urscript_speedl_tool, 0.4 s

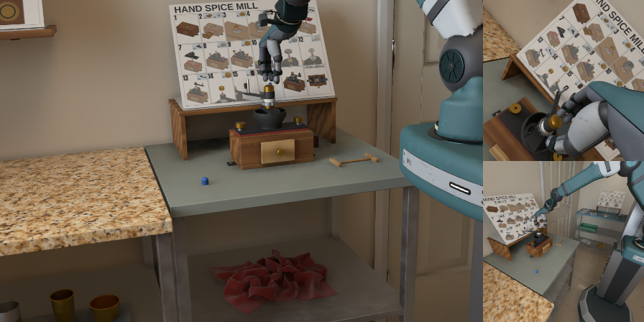R 65 213 1464, 0 100 0, -39 0 92, 34, tips 16 23 124, 21 72 126, 4 72 126. Base. Camera 1273, -1 28 96, 100 5 0

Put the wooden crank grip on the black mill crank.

speedl(in_tool([-0.046, 0.003, 0.000, -0.10, 0.12, 0.24]), a=5)
rq_move(168)
set_thumb([0.000, 0.000, 0.000])
set_index([0.000, 0.000, 0.000])
set_middle([0.000, -0.002, 0.001])
set_base([0.000, 0.000, 0.000])
